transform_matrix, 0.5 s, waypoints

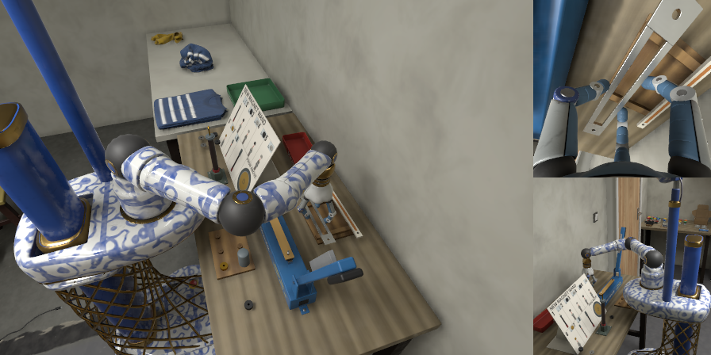R 554 -84 838, 0 -1 -100, 100 1 0, 55, tips 0 -29 147, 33 20 147, -33 20 148. Base. Camera 217 -677 1642, 20 69 -69, 95 -30 -2
matrix: -0.010 1.000 -0.001 0.554 1.000 0.010 -0.010 -0.084 -0.010 -0.001 -1.000 0.838; gripper: 0.055; thumb: 0.000 -0.029 0.147; index: 0.033 0.020 0.147; middle: -0.033 0.020 0.148
base: 0.000 0.000 0.000

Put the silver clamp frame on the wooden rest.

matrix: -0.011 1.000 0.003 0.558 1.000 0.011 -0.008 -0.074 -0.008 0.003 -1.000 0.816; gripper: 0.041; thumb: 0.000 -0.024 0.146; index: 0.032 0.019 0.147; middle: -0.031 0.016 0.148
